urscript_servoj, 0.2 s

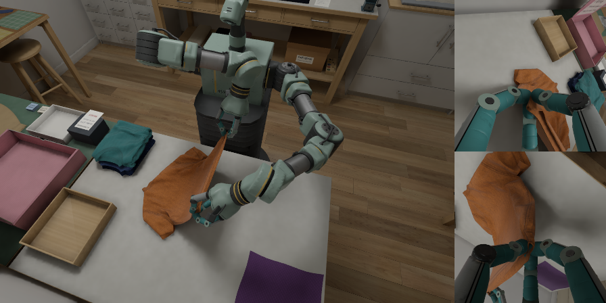R joints 127 -2 -90 109 142 -112 54, 368 66 223, 39 -14 -91, 0 99 -15, 0, tips 0 -10 145, 4 3 142, -5 4 143. L joints 97 29 -80 65 -83 74 -71, 672 66 224, 26 -71 -65, -1 -67 74, 0, tips 0 10 143, 6 -3 143, -4 -3 142. Torso joints 260. Base. Camera 886 226 863, -56 -17 -81, -29 96 0
servoj([2.2240, -0.0388, -1.5758, 1.9107, 2.4862, -1.9579, 0.9482]) # right
rq_move(255) # right
set_thumb([0.000, -0.010, 0.145]) # right
set_index([0.004, 0.003, 0.142]) # right
set_middle([-0.005, 0.004, 0.143]) # right
servoj([1.6889, 0.5101, -1.3928, 1.1423, -1.4548, 1.2939, -1.2368]) # left
rq_move(255) # left
set_thumb([0.000, 0.010, 0.143]) # left
set_index([0.006, -0.003, 0.143]) # left
set_middle([-0.004, -0.003, 0.142]) # left
set_torso([0.260])
set_base([0.000, 0.000, 0.0000])

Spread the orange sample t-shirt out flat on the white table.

servoj([2.1726, -0.1072, -1.5916, 1.8492, 2.4476, -1.9269, 0.9508]) # right
rq_move(205) # right
set_thumb([0.000, 0.015, 0.127]) # right
set_index([-0.022, -0.012, 0.118]) # right
set_middle([0.022, -0.013, 0.118]) # right
servoj([1.6785, 0.5477, -1.4219, 1.1463, -1.4707, 1.3224, -1.2862]) # left
rq_move(212) # left
set_thumb([0.000, -0.011, 0.129]) # left
set_index([-0.020, 0.012, 0.119]) # left
set_middle([0.021, 0.012, 0.119]) # left
set_base([0.000, 0.000, 0.0002])
